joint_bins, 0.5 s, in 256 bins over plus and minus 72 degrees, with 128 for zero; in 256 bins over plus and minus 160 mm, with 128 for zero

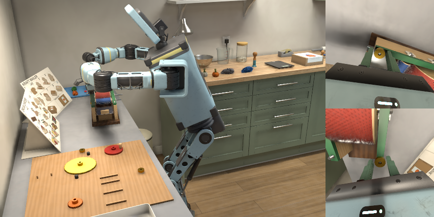R joints 116 38 -93 72 -88 89 -88, 609 -287 969, 0 -1 -100, 85 53 0, 37. L joints 115 13 -90 80 -89 90 88, 530 23 968, 0 0 -100, 35 -94 0, 37. Torso joints 434. Base. Camera 20 1848 1620, 4 -93 -36, -100 -3 -4

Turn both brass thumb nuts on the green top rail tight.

129 128 126 128 129 127 32 42 129 128 126 128 129 127 224 42 127 128 128 128
